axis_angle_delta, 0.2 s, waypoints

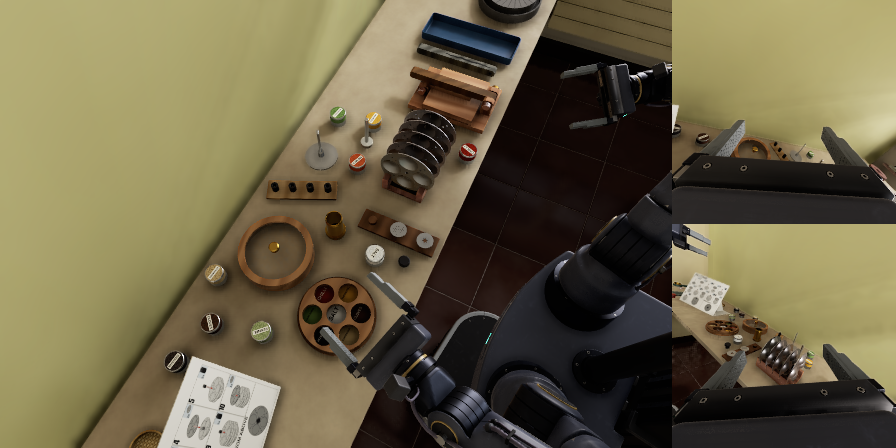R 307 -461 315, 74 66 -10, 64 -67 38, 110. L 413 255 439, 98 -20 -8, -15 -90 41, 110. Base. Camera 287 392 1138, 30 -31 -90, -80 -60 -6

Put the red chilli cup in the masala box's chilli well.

right position: 0.1 -0.3 -0.2; rotation: 0.87 0.39 0.29 0.1
left position: 0.1 -0.3 0.0; rotation: 0.83 0.55 -0.08 0.3
base: 2.0 -3.1 2.0
